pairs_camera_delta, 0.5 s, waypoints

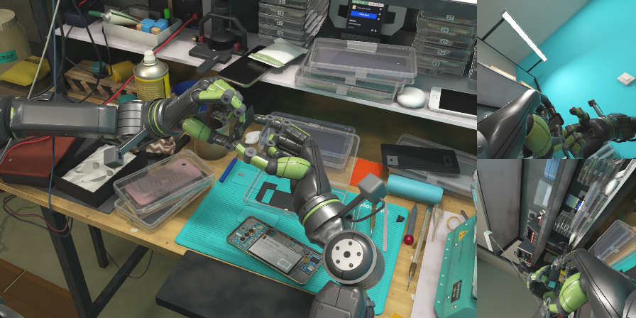R 20 -35 705, -87 -46 15, 43 -57 71, 36, tips 15 12 124, 15 82 125, 7 44 74, -10 40 66, -21 39 59. L 11 -42 711, 89 41 -21, -15 68 72, 8, tips 18 -30 107, 18 -62 108, 6 -44 64, -10 -42 57, -22 -41 53. Camera 642, 0 -78 -63

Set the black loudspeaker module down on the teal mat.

R: position x=+46 y=+30 z=-3 rotation rx=-3.4 ry=+3.9 rz=-4.4 grip=-1 thumb thumb_x=+0 thumb_y=+0 thumb_z=+0 index index_x=+0 index_y=+0 index_z=+0 middle middle_x=+0 middle_y=+0 middle_z=+0 little little_x=+1 little_y=+0 little_z=+0 | L: position x=-18 y=-3 z=+7 rotation rx=+1.0 ry=-1.3 rz=+1.6 grip=-8 thumb thumb_x=-1 thumb_y=-2 thumb_z=-2 index index_x=+0 index_y=+4 index_z=-1 middle middle_x=+0 middle_y=+0 middle_z=+0 ring ring_x=+0 ring_y=+0 ring_z=+0 little little_x=+0 little_y=+0 little_z=+0
